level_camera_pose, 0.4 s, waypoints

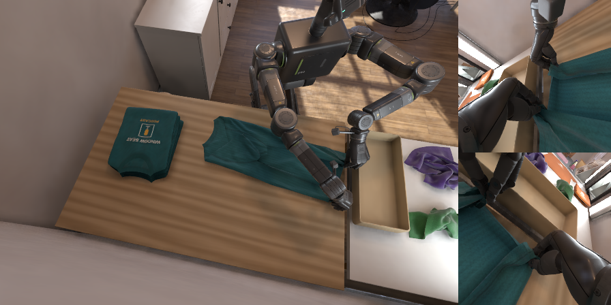R 452 1043 232, -10 99 2, 98 11 -17, 0, tips 14 41 125, 21 54 126, 1 50 127, -12 46 122, -28 49 109. L 519 994 375, 1 100 -7, -19 7 98, 0, tips 15 -44 124, 23 -53 127, 2 -47 125, -13 -47 121, -27 -49 109. Base. Camera 1070, -1 92 40, 100 1 0
R613761308490599502598511483000t500500500i500500500m500500500r500500500l500500500 L630749344501600493481507598000t500500500i500500500m500500500r500500500l500500500 B500500500

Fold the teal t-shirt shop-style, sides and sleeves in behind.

R613761308488599503598512483000t506537480i498477489m504487493 L629754340501600492481508598000t505465480i496525488m502507495
